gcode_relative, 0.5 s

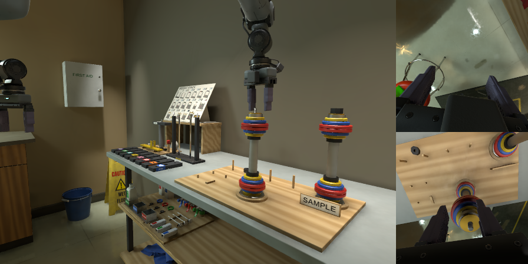R 362 -701 309, 3 -4 -100, -67 -75 1, 51. L 278 159 222, 0 0 -100, 0 -100 0, 94. Base. Camera -391 -611 309, 98 15 -12, 16 -99 1

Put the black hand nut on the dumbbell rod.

T1 G91 G1 X83.1 Y-2.2 Z-22.0 A-12.2 B-11.0 C-6.4 S45.9
